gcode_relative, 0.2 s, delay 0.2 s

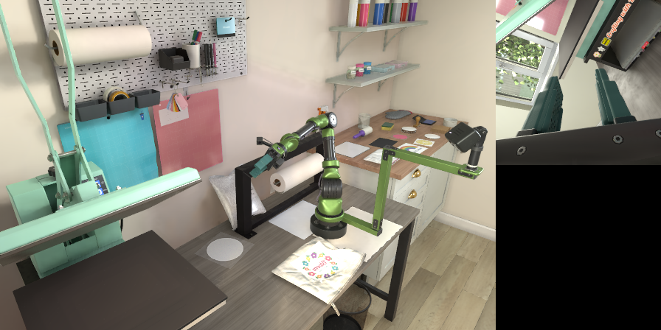R 407 -66 1188, 98 12 -18, -8 -58 -81, 40. Camera 1216 735 1721, -63 -66 -41, -71 70 -2

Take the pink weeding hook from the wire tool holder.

G91 G1 X-3.7 Y-26.6 Z26.6 A8.5 B-7.4 C-4.5 S39.9
